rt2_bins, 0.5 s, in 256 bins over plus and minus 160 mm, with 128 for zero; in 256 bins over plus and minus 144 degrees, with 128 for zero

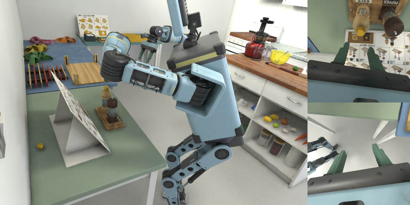R 404 -324 242, 25 42 -87, 86 -51 0, 66. L 529 54 234, 31 18 -93, -50 86 0, 46. Base. Camera 129 1024 678, 11 -87 -49, -98 -18 11

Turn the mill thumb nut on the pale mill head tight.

0 128 128 128 128 128 128 102 126 125 114 121 138 161 147 128 128 128
